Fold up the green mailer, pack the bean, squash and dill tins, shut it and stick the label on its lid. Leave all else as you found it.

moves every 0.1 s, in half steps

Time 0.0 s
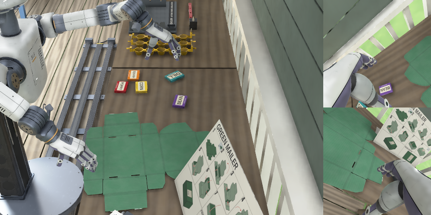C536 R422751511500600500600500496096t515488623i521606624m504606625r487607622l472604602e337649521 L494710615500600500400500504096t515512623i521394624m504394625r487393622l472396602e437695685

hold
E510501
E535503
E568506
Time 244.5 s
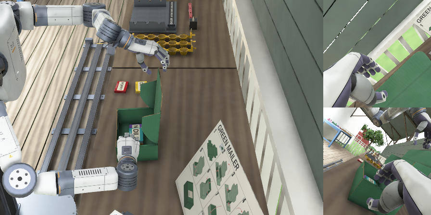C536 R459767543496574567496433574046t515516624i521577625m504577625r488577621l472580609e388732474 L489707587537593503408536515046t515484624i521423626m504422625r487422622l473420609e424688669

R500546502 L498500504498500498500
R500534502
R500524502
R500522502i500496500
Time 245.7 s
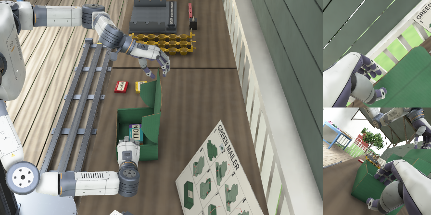C536 R459770543496572569495431572049t515516624i521580625m504580626r487578622l472580609e390734478 L491713589537593502408537515030t515477624i521433626m504430625r487430622l472427609e423691669

Ri499490499m500490499 L506518499t500496500i500507499m500505500r500505500l500505500
Rm500490499 L504514498t500496500i500506500r500505500l500505500
Ri499489499m500490499 L502512498t500496500i500506500m500505500r500505500l500505500
Rm500489499 L504508498t500496500i500505500m500505500r500505500l500505500
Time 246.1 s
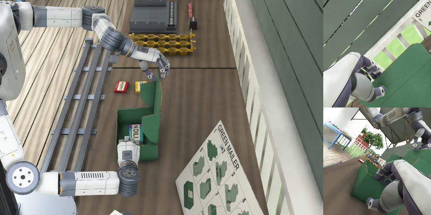C536 R459770543496572569495431572048t515516624i521579625m504579625r487577621l472580609e390734478 L491715588538593502408537515019t515472624i521440626m504436625r487436622l472433609e423693669

Lt500495500i500506500r500505500l500505500
Rr500501500 Lt500495500i500506500m500505500r500505500l500506500
Ri500489499m501489498 Lt500495500i500506500m500505500r500505500l500506500
Lt500495500i500505499m500505500r500506500l500506500
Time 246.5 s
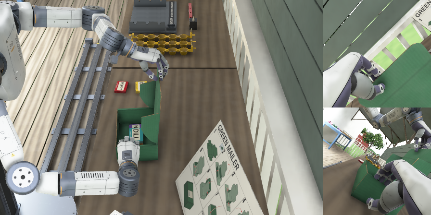C536 R459770543496572569494431572048t515516624i521578625m504579625r487577621l472580609e390734478 L491715588538593502408537515008t515467625i521447626m504442625r487442622l472440609e423693669

Ri500488499m501488498 L490504499500500498500t500495500m500505500r500506500l500506500
L452504497501500490500t499500500i500501500m500505500r500506500l500506500
L420508494502500480500t500501500m500505500
Rm500488498 L414514493502500476500t500497499i499502499m499500500r500504500l501505500e488522517
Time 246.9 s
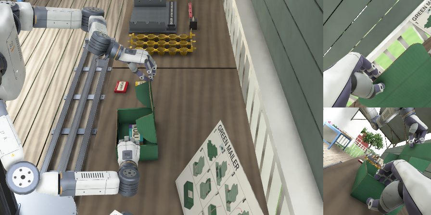C536 R459770543496572569495431572047t515516624i521578625m504578625r487578621l472580609e390734478 L480716588547588503412546515004t515466625i522447626m504447625r487449622l472447610e421695671

L428520495502500476500t501489497i499506497m500500499r500503500e491520511
L458522496502500476500t502482494i499510496m500502498
L490522499503500474500t502480493i499512495m500504498
Ri499489499 L510526499503500468500i499514494r500501499
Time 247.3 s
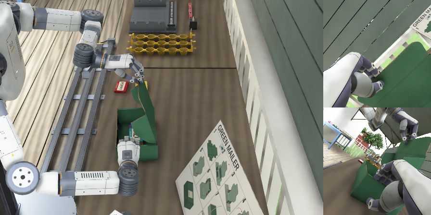C536 R459770543496572569495431572046t515516624i521577625m504578625r487578621l472580609e390734478 L472718587563577504423562516000t516460623i521446626m504448624r487451622l473449610e420700673

L522536500504500464500t501484494i499515494r501505498l500501500
Ri499489500 L532548501504500462500t501485494i498516493l500502499e488534499
Rm500489498 L540560502504500462500t502484494i498514495r501504498e488534495
L544566501504500464500r501504498e489538491
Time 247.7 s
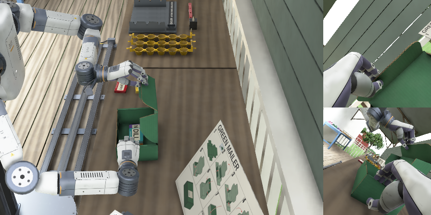C536 R459770543496572569495431572046t515516624i520577626m504577625r487578621l472580609e390734478 L478724588583556505444581517000t515459623i520445626m504447624r487451622l473451609e418706673

Ri501489499 L544562502503500468500e491536485
L536556502503500474500e494530483
L530548499502500480500t501483493r501502499
L522534500501500488500
